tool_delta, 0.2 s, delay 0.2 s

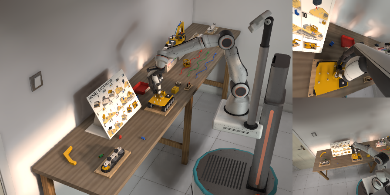R 73 1339 2242, 21 96 -20, -49 28 83, 19, tips 21 47 176, 34 86 178, 9 88 178, -14 58 84, -30 58 76. Base. Camera 1447, 0 53 85, 100 0 0

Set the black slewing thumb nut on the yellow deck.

R498492487485495471485t501511497i499496499m500495498r500501496l500501497
